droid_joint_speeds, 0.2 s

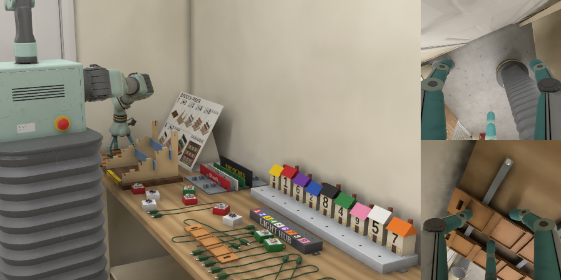R joints 77 55 -101 53 -102 66 -12, 576 -553 22, 20 -3 -98, -97 15 -20, 76, tips 0 -46 147, 40 23 147, -40 23 146. L joints 111 7 -103 50 -108 118 -88, 615 69 339, 0 0 -100, 0 -100 0, 142, tips 0 82 147, 71 -41 147, -71 -41 147. Torso joints 445. Base. Camera -1587 496 666, 79 -57 -24, -58 -81 1

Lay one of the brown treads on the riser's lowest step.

[-0.02, -0.02, 0.01, -0.03, 0.01, -0.01, -0.02, 0.46, 0.000, 0.000, 0.000, 0.000, 0.000, 0.000, 0.000, 0.000, 0.000, 0.00, 0.00, 0.00, 0.00, 0.00, 0.00, 0.00, 0.00, 0.000, 0.000, 0.000, 0.000, 0.000, 0.000, 0.000, 0.000, 0.000, 0.000, 0.000, 0.000, 0.00]
